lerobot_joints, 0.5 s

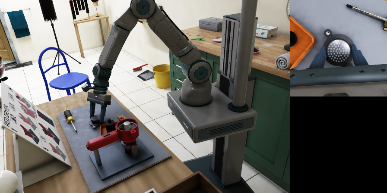R joints 4 30 -11 119 58 30 75, 554 -37 40, 30 27 -91, 67 -75 0, 55. Torso joints 481. Base. Camera 514 949 647, -18 -86 -48, -96 25 -9
{"j1.pos": 3.8, "j2.pos": 30.2, "j3.pos": -11.0, "j4.pos": 118.5, "j5.pos": 57.9, "j6.pos": 29.8, "j7.pos": 74.7, "grip.pos": 50, "t1.pos": 480.6, "forward.pos": 0.0, "left.pos": 0.0, "turn_left.pos": 0.0}

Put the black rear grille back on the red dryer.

{"j1.pos": 0.5, "j2.pos": 25.8, "j3.pos": -14.6, "j4.pos": 118.0, "j5.pos": 52.0, "j6.pos": 33.6, "j7.pos": 81.8, "grip.pos": 41, "t1.pos": 480.7, "forward.pos": 0.0, "left.pos": 0.0, "turn_left.pos": 0.0}
